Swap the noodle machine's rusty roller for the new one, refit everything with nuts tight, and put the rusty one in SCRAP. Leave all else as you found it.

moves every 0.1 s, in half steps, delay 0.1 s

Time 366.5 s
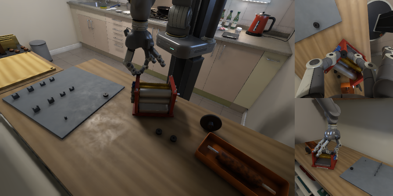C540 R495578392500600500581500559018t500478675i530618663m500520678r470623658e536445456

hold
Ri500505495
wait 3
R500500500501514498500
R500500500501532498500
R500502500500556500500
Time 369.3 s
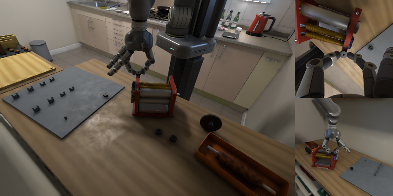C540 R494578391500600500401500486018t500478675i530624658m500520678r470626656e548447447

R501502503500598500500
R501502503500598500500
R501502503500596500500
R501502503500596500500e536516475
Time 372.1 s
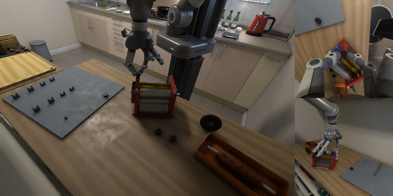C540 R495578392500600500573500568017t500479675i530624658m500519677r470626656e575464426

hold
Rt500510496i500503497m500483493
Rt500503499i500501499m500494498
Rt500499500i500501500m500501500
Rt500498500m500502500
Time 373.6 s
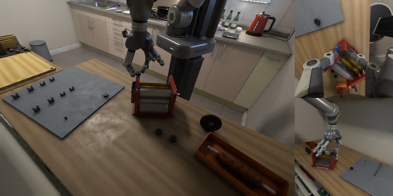C540 R495578392500600500575500566034t500470676i530625657m500527678r470625656e576464426

R477466498500468500500
R455470497500440500500
R441480495501422498500
R434490494500412500500
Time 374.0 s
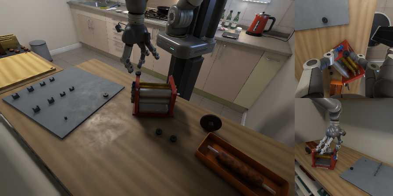C540 R489572391500600500557500582034t500470676i530625657m500527678r470625656e570459430

R433494493500410500500
R432498495500408500500
R430506494497408501500
R432514495497408501500
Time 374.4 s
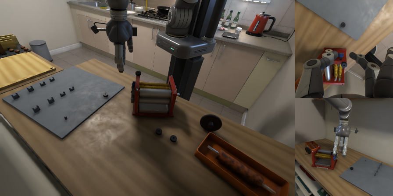C540 R475570390501600501490499599034t500470676i530625657m500527678r470625656e552456431

R434532494499410502500
R439554494499416502500
R449574496500434500500
R463584499498452499500
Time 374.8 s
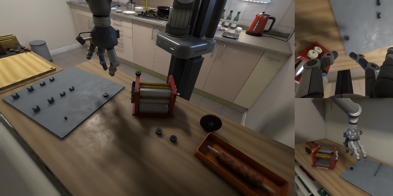C540 R460578389500600501429500570034t500470676i530625657m500527678r470625656e536460428

R480586500497470501500
R491578500499486502500
R498558499499494502500e488528474
R500540500
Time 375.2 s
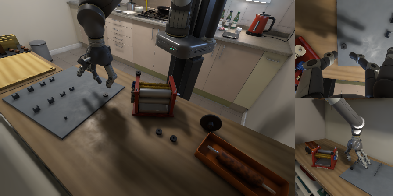C540 R454596388501600501413500549034t500470676i530625657m500527678r470625656e525468422

R501520503
hold
R500500500
hold
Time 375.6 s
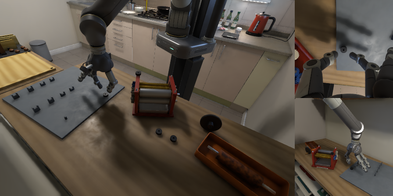C540 R454601388500600500412500548034t500470676i530625657m500527678r470625656e524470420

hold
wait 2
R500512500
R501526498
R501530498
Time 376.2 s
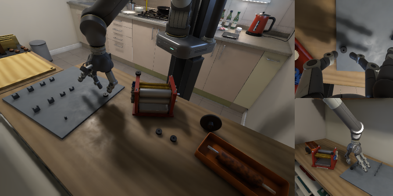C540 R454602388500600500412500548034t500470676i530625657m500527678r470625656e524471419

R501528498
R500524500
R499520502
R500512500
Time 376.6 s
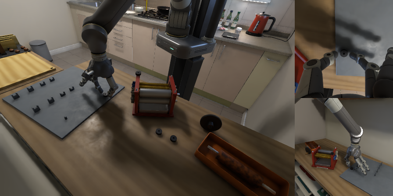C540 R454609388500600500412500548034t500470676i530625657m500527678r470625656e522474417

hold
hold
hold
Rt500505500m500496501
hold
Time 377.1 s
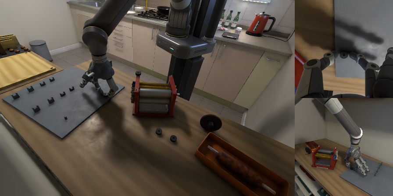C540 R454610388500600500412500548034t500470676i530625657m500527678r470625656e521475416

Rt500505500m500496500
Rt500505500m500494500
Rt500505500m500494500
Rt500505500m500495500
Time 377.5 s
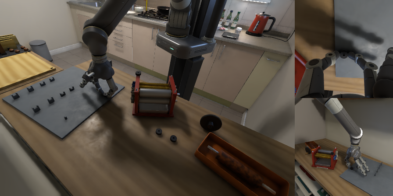C540 R454610388500600500412500548023t500476676i530625657m500522678r470625656e521475416

Rt500505498i500499501m500492497r500499501
Rt500515494i500495504m500476489r500494505
Rt500525488i500493506m500462479r500493506
Rt500527487i500493506m500459477r500493506
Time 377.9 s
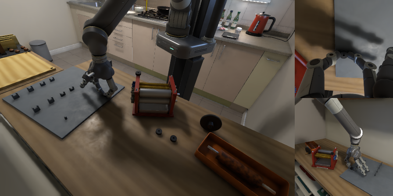C540 R454610388500600500412500548018t500478675i530622659m500519678r470622659e522475416

Rt500527487i500492506m500459477r500492506
Ri500492506r500492506
Ri500492506r500492506
Ri500492505r500492505
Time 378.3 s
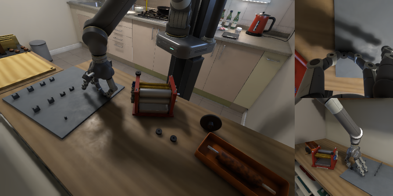C540 R454610388500600500412500548017t500479675i530613667m500519677r470613666e521475416

Ri500492505r500492505
R499490502r500493504
R499474502i500494503r500493504
R500454500
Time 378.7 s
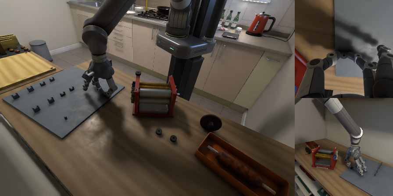C540 R454609388500600500412500548017t500479675i530605672m500519677r470604672e522474417

R501432498i500495502r500495502
R506414496500486500500i500495502r500496502
R512404492500466500500i500495502r500497501
R521408488500442500500i500496502r500496502
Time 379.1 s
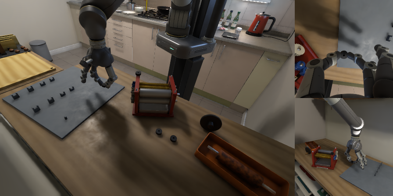C540 R455592387500600500409500541017t500479675i530598675m500519677r470598675e526467423

R531420481501418498500
R535438476503404499500
R535456476502400501500
R537468477500398500500e506482525
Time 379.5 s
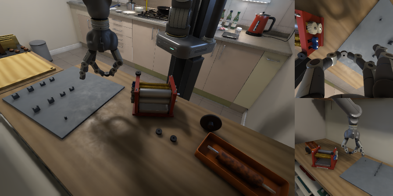C540 R462576383499600500403499478017t500479675i530595676m500519677r470595677e529457434

R537476477501398498500
R538484475501400498500
R535488476500400500500
R537490477500398500500
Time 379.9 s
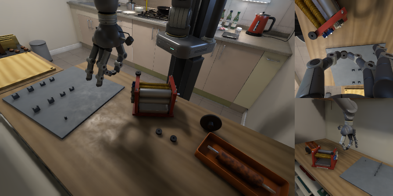C540 R470571378500600500447500415017t500479675i530595676m500519677r470594677e530454439

R537492477501400498500
R536496475501400498500
R535500476500400500500
R537500477500400500500
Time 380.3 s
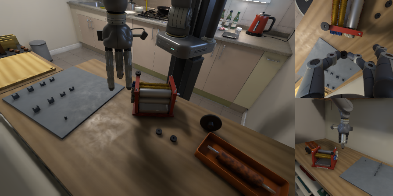C540 R478570372500600500523500403017t500479675i530595676m500519677r470594677e529452442

R539500478500400500500
R537500477500400500500e502500501
R537500477500400500500
R537500477500402500500
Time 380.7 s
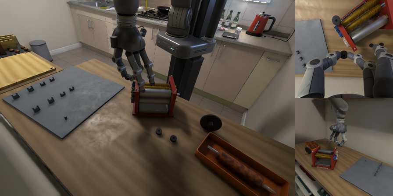C540 R486570367500600500585500448017t500479675i530595676m500519677r470594677e528452443

R532500479500410500500
R525500483498424499500
R519500487498446499500
R512500492500468500500
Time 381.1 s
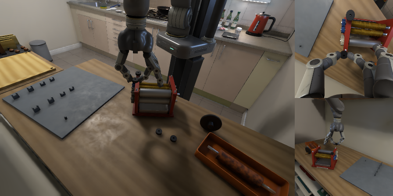C540 R493570363500600500600500509017t500479675i530595676m500519677r470594677e527453443

hold
hold
R499498502500500500500
hold
